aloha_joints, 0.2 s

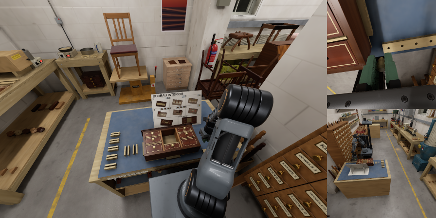R joints 35 24 128 -1 28 -34, 344 -202 899, -1 0 -100, -2 -100 0, 15. Torso joints 531. Base. Head -11 44. Camera 20 151 1562, 70 -14 -70, -19 -98 0
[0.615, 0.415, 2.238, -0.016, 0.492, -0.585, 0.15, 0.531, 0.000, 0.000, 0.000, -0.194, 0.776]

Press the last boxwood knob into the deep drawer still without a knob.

[0.486, 0.346, 2.304, -0.002, 0.499, -0.469, 0.00, 0.531, 0.000, 0.000, 0.000, -0.196, 0.776]
